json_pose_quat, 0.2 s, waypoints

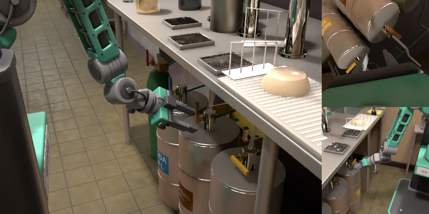R 237 -517 622, 14 -82 -56, 86 -18 48, 54. Camera -680 -205 1174, 86 -20 -46, -24 -97 -3
{"arm": {"position": [0.237, -0.517, 0.622], "rotation": [0.435, 0.746, 0.472, -0.179], "gripper": 0.054}}

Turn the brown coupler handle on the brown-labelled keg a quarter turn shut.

{"arm": {"position": [0.293, -0.518, 0.631], "rotation": [0.403, 0.706, 0.541, -0.216]}}
